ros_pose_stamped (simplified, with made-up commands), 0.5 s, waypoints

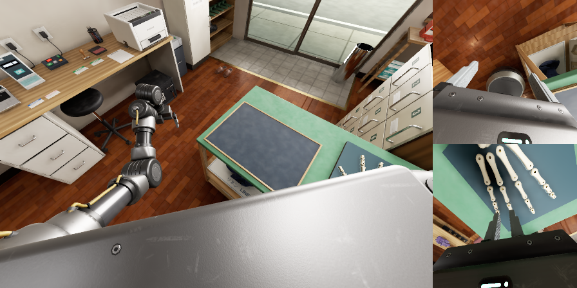R 116 -803 142, 0 -1 -100, 95 30 0, 20. L 614 154 71, 0 0 -100, 0 -100 0, 110. Base. Camera 116 -14 664, 50 -10 -86, -20 -98 0
right_pose: {position: {x: 0.1164, y: -0.8031, z: 0.1416}, orientation: {x: 0.592, y: 0.806, z: -0.003, w: 0.003}}
right_gripper: {position: 0.0198}
left_pose: {position: {x: 0.6137, y: 0.1538, z: 0.0707}, orientation: {x: -1.000, y: 0.000, z: 0.000, w: 0.000}}
left_gripper: {position: 0.1100}
base: {forward: 0.0000, left: 0.0000, turn_left: 0.000}

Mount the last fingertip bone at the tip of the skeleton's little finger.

right_pose: {position: {x: 0.1592, y: -0.7001, z: 0.1979}, orientation: {x: 0.591, y: 0.806, z: -0.001, w: 0.000}}
right_gripper: {position: 0.0824}
left_pose: {position: {x: 0.6138, y: 0.1542, z: 0.0703}, orientation: {x: -1.000, y: 0.000, z: 0.000, w: 0.000}}
base: {forward: 0.0000, left: -0.0001, turn_left: 0.000}
